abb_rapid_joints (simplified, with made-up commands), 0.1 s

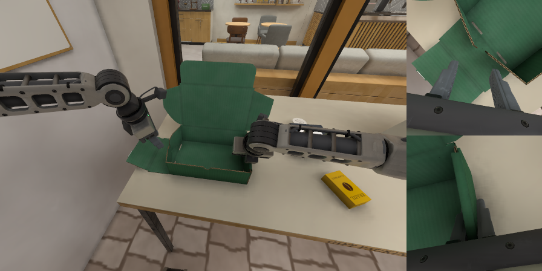R joints 73 35 -92 108 44 -78 83, 489 -112 26, 49 -3 -87, -6 -100 0, 9. L joints 98 54 -104 113 82 -65 3, 463 188 103, 28 -16 -95, -83 -54 -15, 49. Torso joints 347. Base. Head 5 43. Camera 121 8 446, 73 6 -68, 9 -100 0
T_ROB_R: MoveAbsJ [73.3,35.1,-92.3,108.4,44.0,-78.1,82.9], v10, fine, tool0;
T_ROB_R: g_MoveTo 9.2;
T_ROB_L: MoveAbsJ [98.1,54.1,-104.0,112.8,82.0,-65.2,2.6], v10, fine, tool0;
T_ROB_L: g_MoveTo 48.5;
Set_torso [347.3];
Set_base [0.0,0.0,0.0];
Set_head [5.0,42.9];

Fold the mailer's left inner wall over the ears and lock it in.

T_ROB_R: MoveAbsJ [72.5,35.1,-93.0,108.0,42.4,-77.0,83.3], v80, fine, tool0;
T_ROB_R: g_MoveTo 8.6;
T_ROB_L: MoveAbsJ [98.3,51.4,-103.6,107.7,87.6,-68.6,-10.0], v300, fine, tool0;
Set_head [4.9,42.9];
